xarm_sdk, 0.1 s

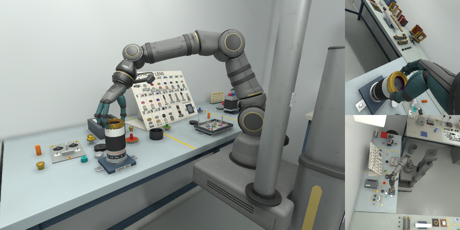R 292 413 141, 1 -1 -100, -26 97 -1, 51, tips 12 7 105, 21 71 105, 5 71 105. Base. Camera -224 624 314, 73 -63 -27, -65 -76 2
arm.set_servo_cartesian([292.1, 413.0, 140.9, -179.5, 0.2, -164.8])
arm.set_gripper_position(542)
arm.move_thumb(11.9, 7.0, 104.7)
arm.move_index(20.8, 70.6, 105.3)
arm.move_middle(5.4, 71.4, 105.1)
base.move(0.0, 0.0, 0.0)

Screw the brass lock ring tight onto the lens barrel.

arm.set_servo_cartesian([292.7, 412.8, 141.4, -179.9, 0.2, -197.8])
arm.set_gripper_position(383)
arm.move_thumb(14.7, 35.1, 99.5)
arm.move_index(19.0, 56.0, 103.5)
arm.move_middle(5.4, 57.5, 102.3)
base.move(0.0, 0.1, 0.0)
